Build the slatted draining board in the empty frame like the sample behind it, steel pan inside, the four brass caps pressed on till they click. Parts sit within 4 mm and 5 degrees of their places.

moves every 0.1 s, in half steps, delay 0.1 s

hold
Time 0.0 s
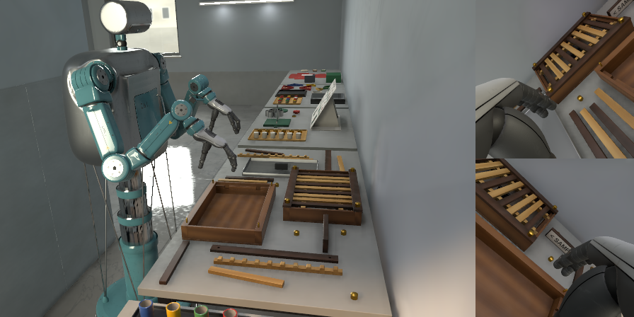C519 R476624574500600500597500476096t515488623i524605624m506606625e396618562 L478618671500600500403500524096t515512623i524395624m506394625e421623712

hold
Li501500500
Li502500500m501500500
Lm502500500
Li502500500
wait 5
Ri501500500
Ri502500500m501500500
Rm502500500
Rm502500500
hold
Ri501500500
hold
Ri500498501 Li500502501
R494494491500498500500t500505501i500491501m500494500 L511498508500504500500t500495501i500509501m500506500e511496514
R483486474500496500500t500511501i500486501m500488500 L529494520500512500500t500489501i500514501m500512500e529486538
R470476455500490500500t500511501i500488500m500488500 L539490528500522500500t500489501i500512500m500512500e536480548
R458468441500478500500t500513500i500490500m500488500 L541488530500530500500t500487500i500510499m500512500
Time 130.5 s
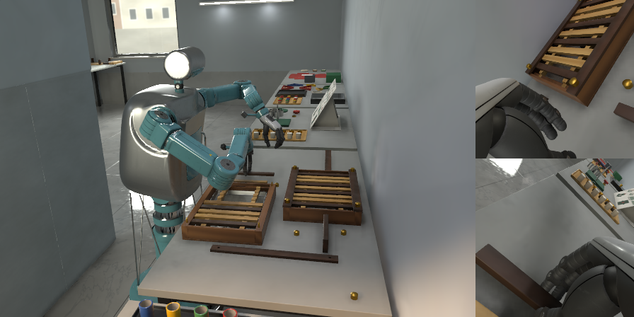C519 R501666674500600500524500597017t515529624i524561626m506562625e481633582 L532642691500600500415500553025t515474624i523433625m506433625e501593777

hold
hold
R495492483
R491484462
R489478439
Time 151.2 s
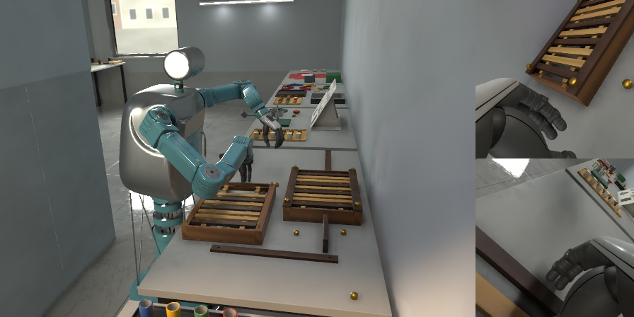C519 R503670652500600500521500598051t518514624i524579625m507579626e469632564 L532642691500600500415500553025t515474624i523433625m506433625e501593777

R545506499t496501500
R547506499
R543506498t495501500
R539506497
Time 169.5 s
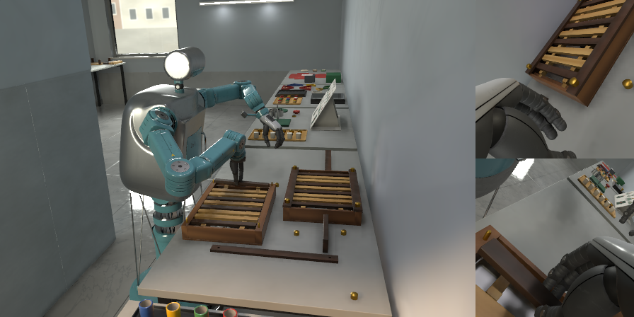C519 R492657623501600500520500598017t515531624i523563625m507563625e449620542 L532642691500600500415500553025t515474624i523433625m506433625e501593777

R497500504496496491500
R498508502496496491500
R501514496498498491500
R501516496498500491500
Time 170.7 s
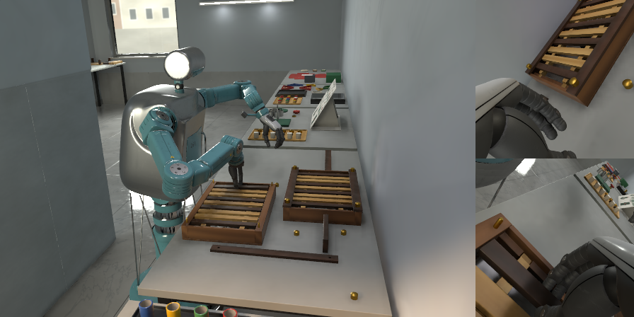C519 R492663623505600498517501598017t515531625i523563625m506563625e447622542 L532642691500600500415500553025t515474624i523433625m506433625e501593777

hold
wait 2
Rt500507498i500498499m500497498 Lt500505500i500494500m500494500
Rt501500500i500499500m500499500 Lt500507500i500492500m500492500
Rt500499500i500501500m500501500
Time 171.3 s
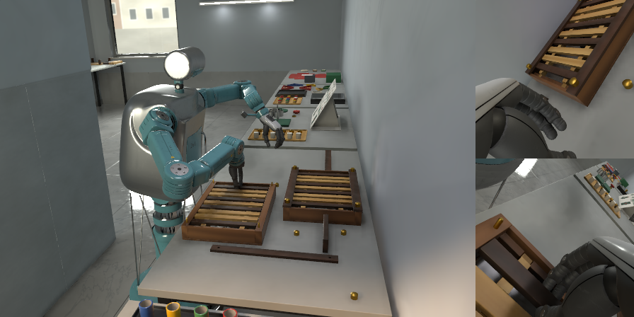C519 R491663623504600498518501598018t515530625i524564625m506563625e447622542 L532642691500600500415500553030t515476624i523430625m506430625e501593777

Rt500498500i500502500m500502500
Rt500498500i500502500m500502500
Rt500498500i500502500m500502500
Rt500497500i500501500
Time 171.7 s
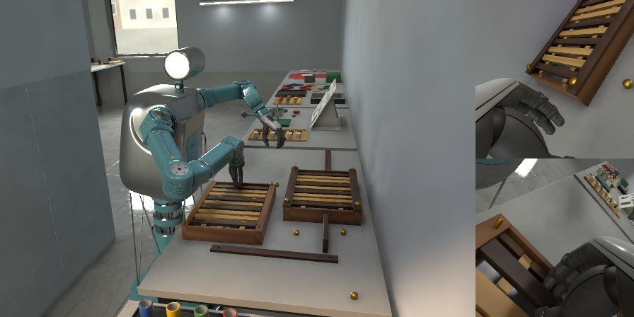C519 R491663623504600498518501598022t515529625i524566625m506565625e447622542 L532642691500600500415500553040t515480624i523425625m506425625e501593777

Ri500499500
R500494498t500497500 L510502500
R500484498t500496500 L531508498500498500500
R499470494 L554514496500494500500
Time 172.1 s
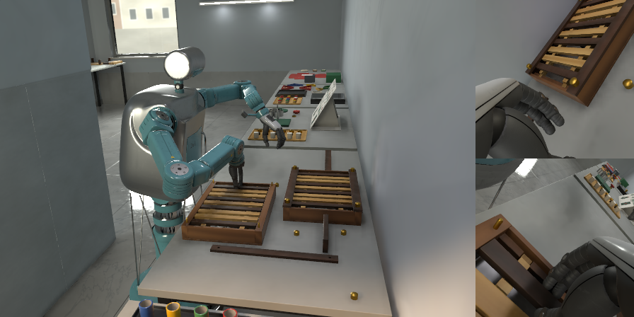C519 R491662623504600498518501598023t515527624i524565625m506566625e447622542 L534643691500600500415500553040t515480624i523425625m506425625e501593776

R498456487500502500500 L572520496500488500500
R491450472500510500500t500499500 L586522496500484500500
R485454450502522500500t500501500i500501500 L595524496500482498500e527506465
R482466433502530502500t500502500 L596524496500482498500e528506459
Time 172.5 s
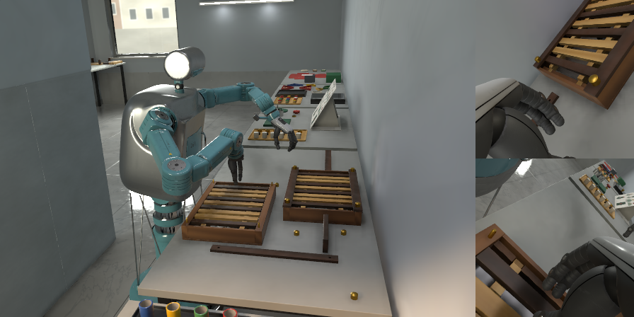C519 R490653619504600498523501597026t515525624i524565625m506566625e442615538 L550647690499600500411499545040t515480624i523425625m506425625e507595770

R480474425502534502500 L599524495500482498500e529510455
R480478425502534502500i500501500 L599526495500480498500e530512451
R480480425502534502500 L599526495498480498500e529512446
R480482425502534502500 L595524496498482498500
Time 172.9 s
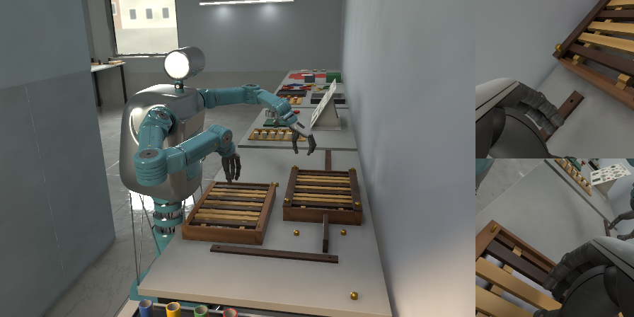C519 R486646601502600499549500587025t515527624i524566625m506566625e421603532 L574653689499600500405499530040t515480624i523425625m506425625e513598759

R480480427502534502500 L590522497500484498500
R480482433502528502500 L578520497500486498500
R486486446502518502500 L560516497
R490492466 L537508497
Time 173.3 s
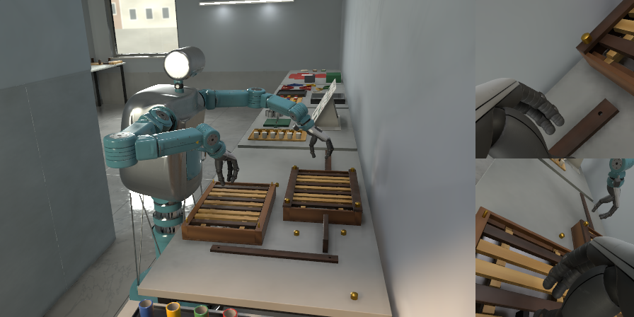C519 R482643588500600500565500576025t515527624i524566625m506566625e405590533 L589657688499600500402499521040t515480624i523425625m506425625e518601747

R497496485500502500500 L516504499
hold
R500500500
L500500500500498500500
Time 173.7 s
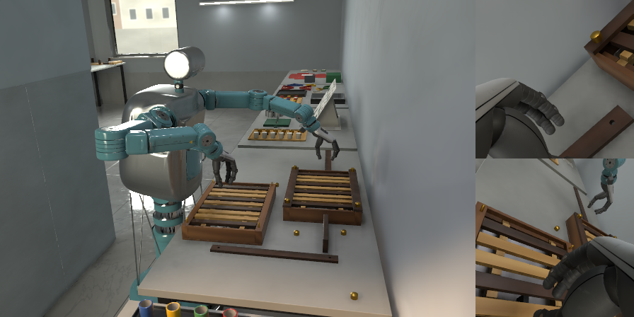C519 R481642585500600500566500575025t515527624i524566625m506566625e403588534 L593658688500600500402500521040t515480624i523425625m506425625e518601746

hold
hold
L506504522
L514508545
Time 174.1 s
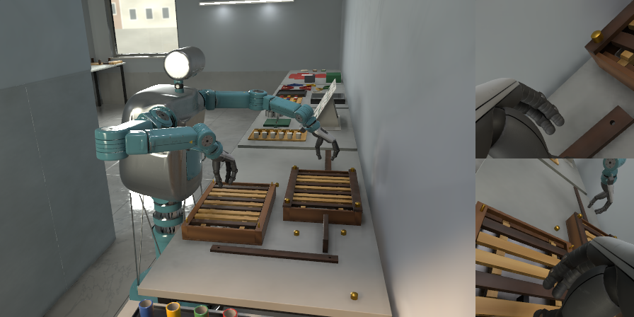C519 R481642584500600500566500575025t515527624i524566625m506566625e403588534 L593658689500600500402500520040t515480624i523425625m506425625e518601746

L523514572
L528520587e490504533
L531526592e488506530
L528532587
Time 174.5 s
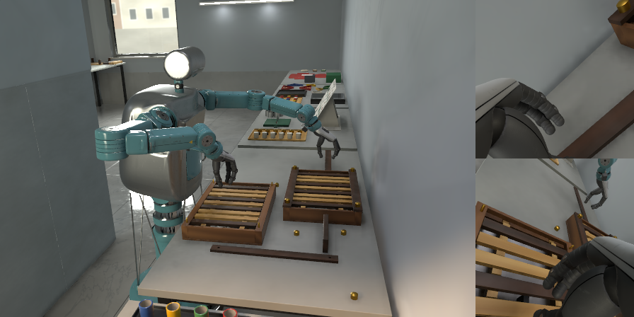C519 R481642585500600500566500575025t515527624i524566625m506566625e403589534 L599662707500600500402500520040t515480624i523425625m506425625e515603753

L519542559
L509548528
L502540509
L502526502
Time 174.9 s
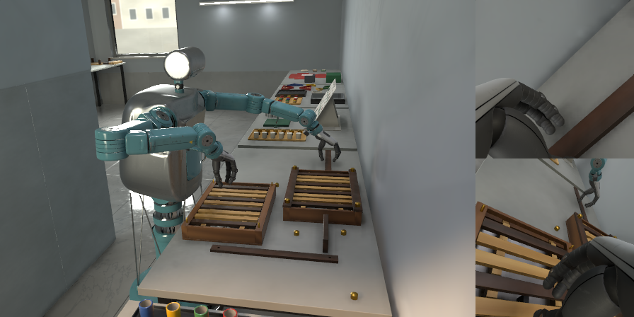C519 R481642585500600500566500575025t515527624i524566625m506566625e403589534 L601671715500600500402500520040t515480624i523425625m506425625e515608753

L500512500
hold
hold
Lt500494500i500505500m500505500
hold
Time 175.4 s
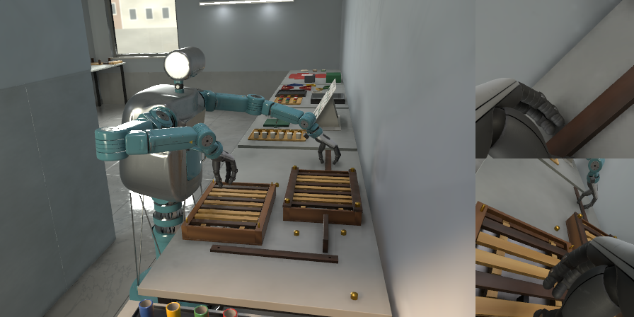C519 R481642585500600500566500575025t515527624i524566625m506566625e403589534 L601673715500600500402500520038t515479624i523426625m506426625e515608753

Li500505500m500505500
Lt500495500i500505500m500505500
Lt500496500i500505500m500505500
Lt500501500i500505500m500501500
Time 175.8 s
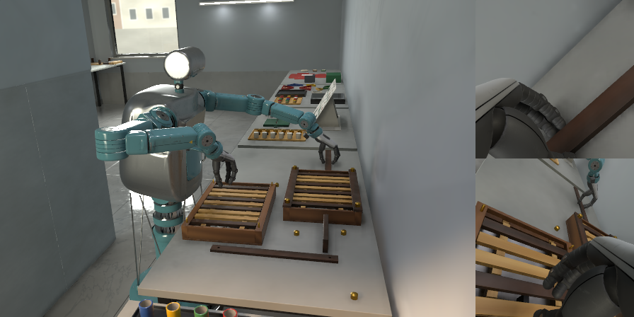C519 R481642585500600500566500575025t515527624i524566625m506566625e403589534 L601673715500600500402500520028t515474625i523432626m506432626e515608753

L500502500t500495499i500502500m500502499
Lt501488497i500504499m500504498
Lt502482495i499505498m500507497
Li499506498
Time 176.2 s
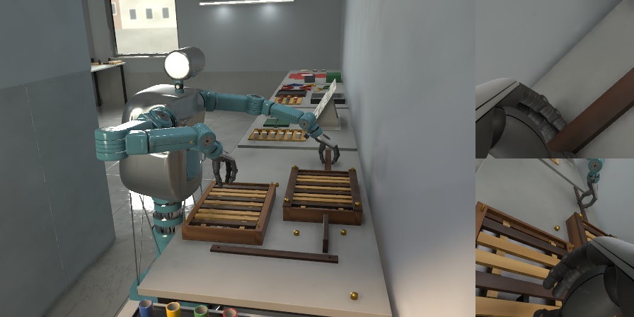C519 R481642585500600500566500575025t515527624i524566625m506566625e403589534 L601673715500600500402500520026t515474624i524433626m506433625e515609753

L500498500t501483496i499508498m500508498
L500494500t501484496
L500488500
L500480500
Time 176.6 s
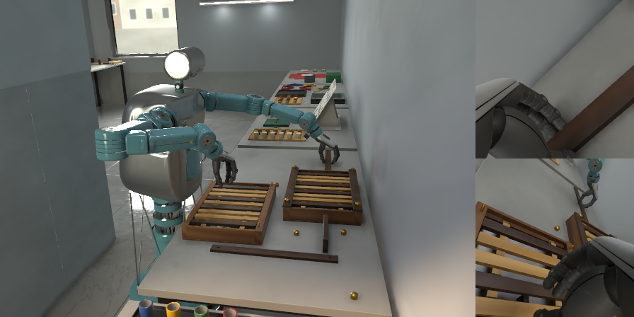C519 R481642585500600500566500575025t515527624i524566625m506566625e403589534 L601672715500600500402500520025t515473624i524433626m507433626e515608753

L500472500
L500466498
L500472498
L500486500
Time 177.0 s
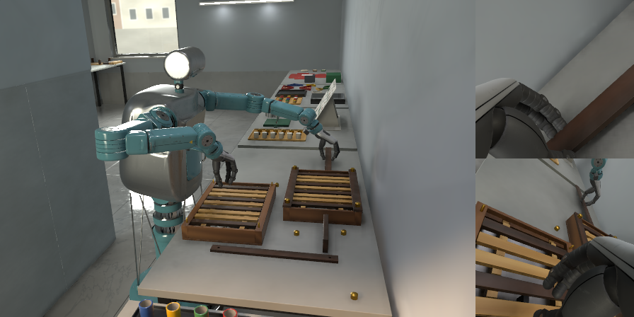C519 R481642585500600500566500575025t515527624i524566625m506566625e403589534 L601666715500600500402500520025t515473624i524433626m507433626e514605754

hold
hold
hold
L498478500
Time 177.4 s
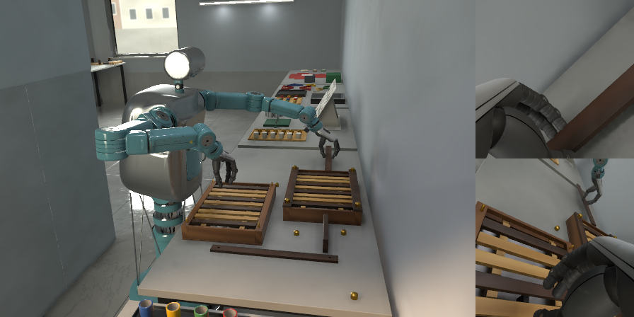C519 R481642585500600500566500575025t515527624i524566625m506566625e403589534 L601665715500600500402500520025t515473624i524433626m507433626e514605755

L493454495
L471442480500502500500e493466523
L446444461e488464532
L426456451500504500500e485472534
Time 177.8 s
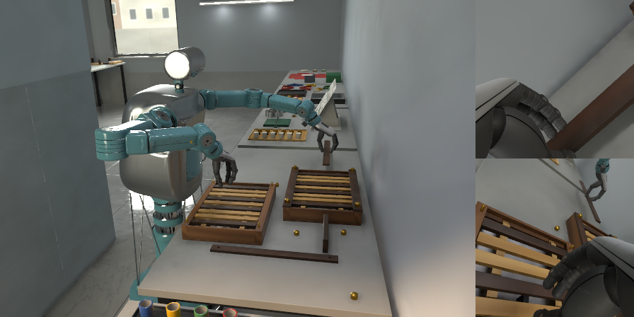C519 R481642585500600500566500575025t515527624i524566625m506566625e403589534 L595655711500600500402500521025t515473624i524433626m507433626e513599759

L417470443500506500500
L414476441500508500500
L412480438500508502500
L410484438500508502500
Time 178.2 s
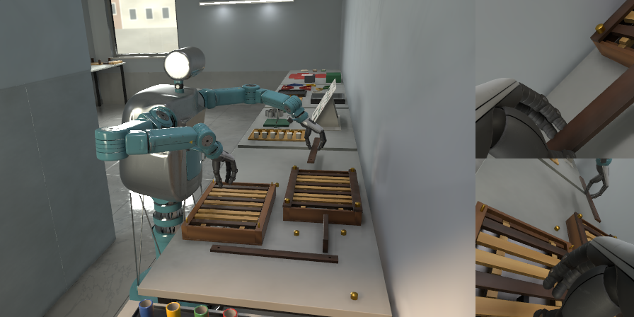C519 R481642585500600500566500575025t515527624i524566625m506566625e403589534 L577649698501600500403501526025t515473624i524433626m507433626e510597764

L410488438500508502500
L410494438500508502500e506492491
L411498436500508502500e509492483
L411502436500508500500e513498476
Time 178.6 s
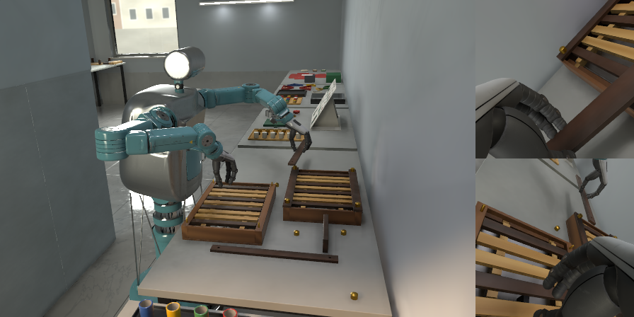C519 R481642585500600500566500575025t515527624i524566625m506566625e403588534 L555647683501600500405501532025t515473624i524433626m507433626e511595763

L410504438500508500500e516502469
L410506438500508502500e520504461
L412504438500508502500e522504449
L410502438500508500500e524502441
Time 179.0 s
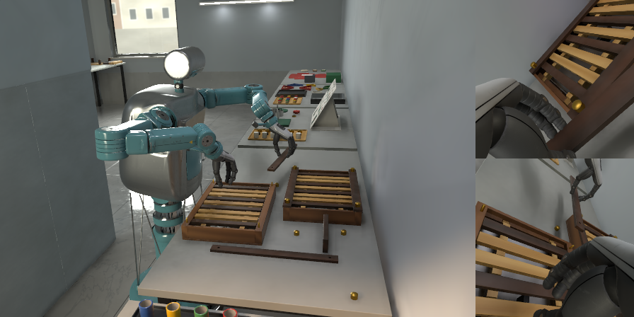C519 R481642585500600500566500575025t515527624i524566625m506566625e403588534 L536648669501600500407501538025t515473624i524433626m507433626e515596754

L410502438502510500500
L410500438502508502500
L412498438500508502500
L416498441500506500500
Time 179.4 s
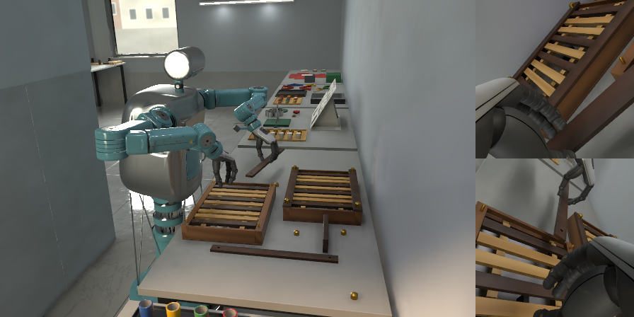C519 R481642585500600500566500575025t515527624i524566625m506566625e403588534 L517648656500600500410500543025t515473624i524433626m507433626e520597738

L421498446500506500500e509500412
L435498457e504496425
L455498469500502502500
L477498483
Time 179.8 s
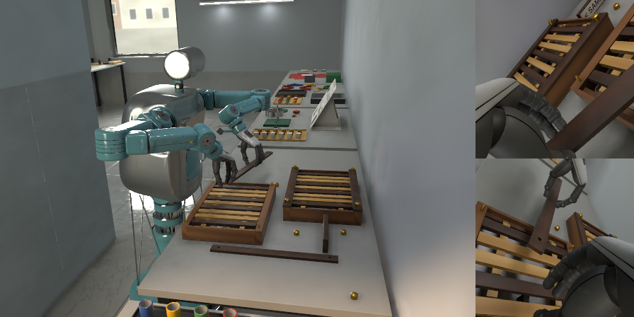C519 R481642585500600500566500575025t515527624i524566625m506566625e403589534 L505648648500600500411500545025t515473624i524433626m507433626e521597722

hold
Lt502484496m499509497
L500500500
B500499500
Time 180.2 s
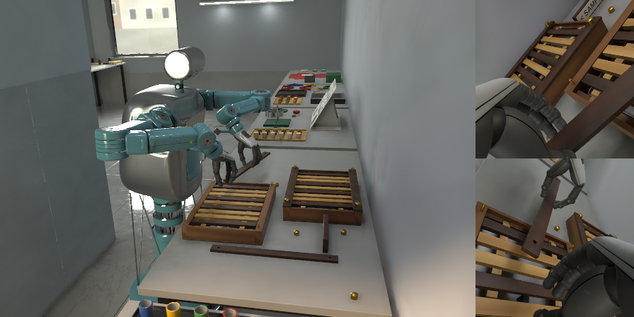C519 R481642585500600500566500575025t515527624i524567625m506566625e403589534 L504648647500600500411500545025t516473624i524433626m506433626e521597721

B498495502
B494487506
B489478510
B485469513
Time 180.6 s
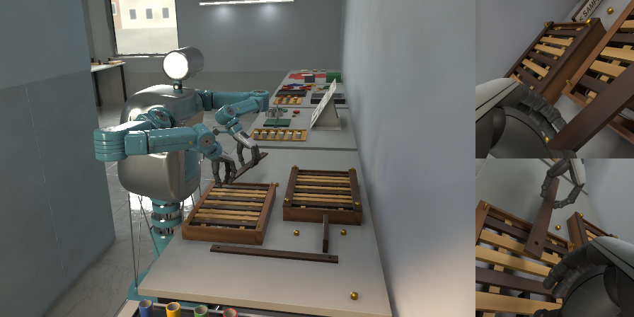C519 R478642580500600500565500576025t515527624i524567625m506566625e402589529 L500648643500600500410500543025t516473624i524433626m506433626e517597718

B482462517
B479455520
B477449522
L498500498500500498500 B475445524
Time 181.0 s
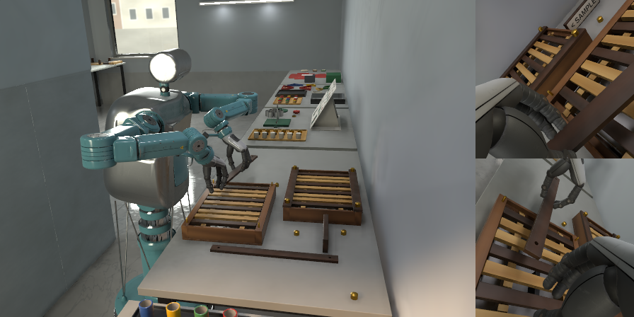C519 R471642568500600500560500580025t515527624i524567625m506566625e397589511 L489648632500600500408500538025t516473624i524433626m506433626e501597707

B473442526
B473441526
B473441526
B473442526
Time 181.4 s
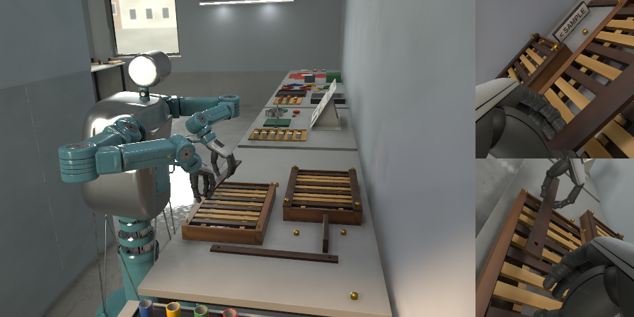C519 R462642549500600500554500584025t515527624i524567625m506566625e393589487 L475648615500600500405500531025t516473624i524433626m506433626e480597690

B475444525
B477449523
B479454520
L502500502 B481460518
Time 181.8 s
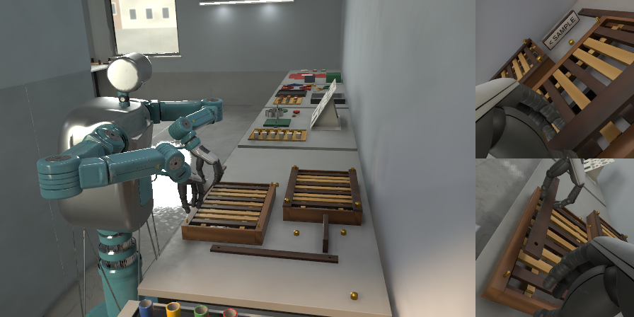C519 R455642531500600500547500588025t515527624i524567625m506566625e391589465 L463648597500600500403500523025t516473624i524433626m506433626e464597674

B484468515
B488476511
B493484507
B497493503
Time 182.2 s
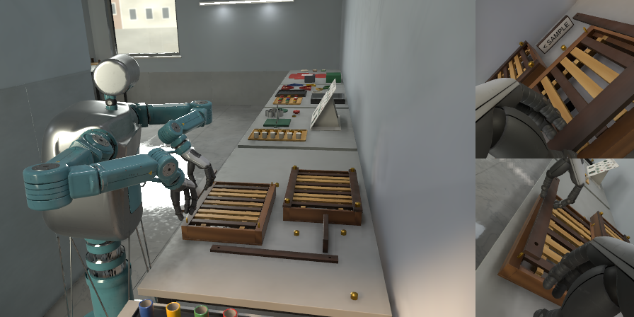C519 R453642524500600500544500590025t515527624i524567625m506566625e391589454 L458648590501600500402500520025t516473624i524433626m506433626e455597666

Lt500484496m500508497
hold
hold
hold
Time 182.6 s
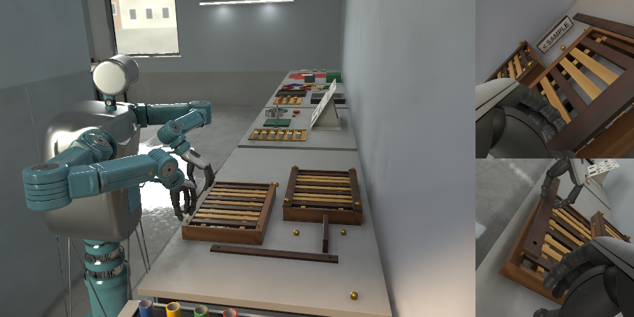C519 R453642524500600500544500590025t515527624i524567625m506566625e391589454 L458648591500600500402500520025t515473625i524433625m506433626e455597666

hold
hold
L501510504
L502522509
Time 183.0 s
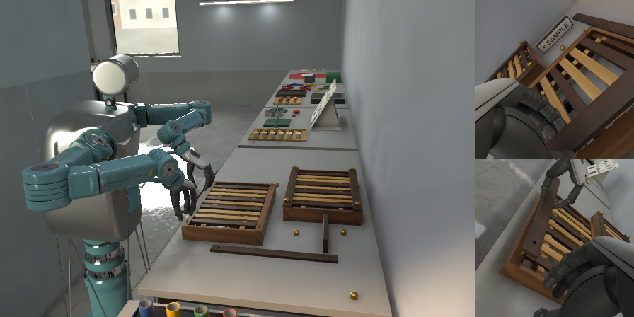C519 R453642524500600500544500590025t515527624i524567625m506566625e391589454 L459650591500600500402500520025t515473625i524433625m506433626e455598666

L502528509
L501524504
L500514502
hold
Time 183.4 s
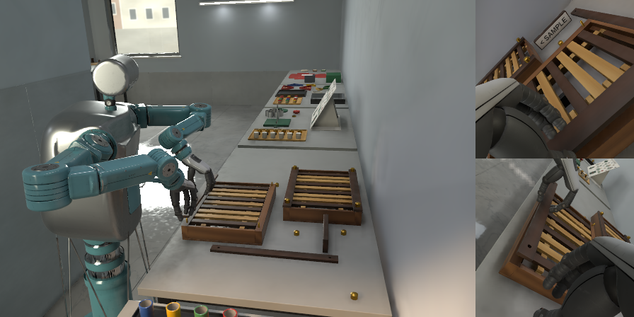C519 R453642524500600500544500590025t515527624i524567625m506566625e391589454 L459654592500600500402500520025t515473625i524433625m506433626e455601667

hold
hold
L502502500502500502500
hold
L502504500502500500500
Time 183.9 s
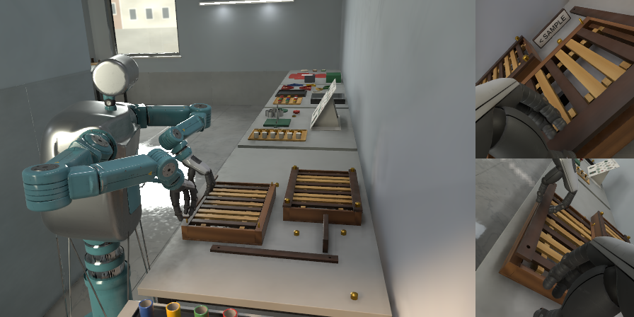C519 R453642524500600500544500590025t515527624i524567625m506566625e391589454 L459654592499600501402499520025t515473625i524433625m506433626e455601667

L500508500
L500510500
L500508500
L500508500
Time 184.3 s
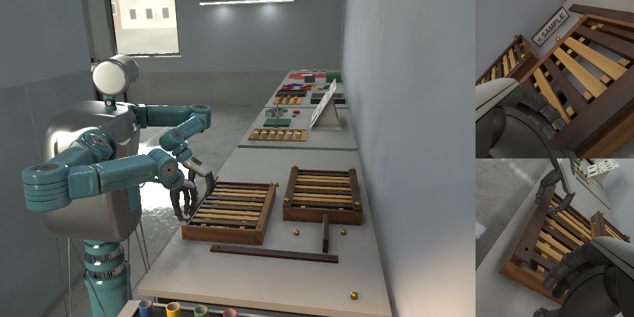C519 R453642524500600500544500590025t515527624i524567625m506566625e391589454 L459656592500600501402499520025t515473625i524433625m506433626e455602667

L500510500
hold
hold
hold
